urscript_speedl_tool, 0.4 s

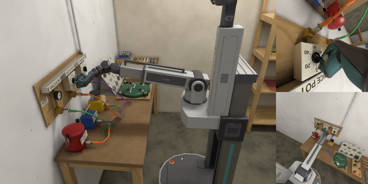R -454 550 1216, -97 -22 -9, -10 73 -68, 0, tips 16 40 104, 19 56 104, 7 32 70, -8 28 65, -17 31 56. Base. Camera 925, -3 48 88, 100 6 0

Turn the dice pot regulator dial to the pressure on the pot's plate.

speedl(in_tool([0.000, -0.003, 0.001, 0.04, -0.01, 0.10]), a=5)
rq_move(255)
set_thumb([0.000, 0.000, 0.000])
set_index([0.000, 0.000, 0.000])
set_middle([0.000, 0.000, 0.000])
set_ring([0.000, 0.000, 0.000])
set_little([0.000, 0.000, 0.000])
set_base([0.000, 0.000, 0.000])
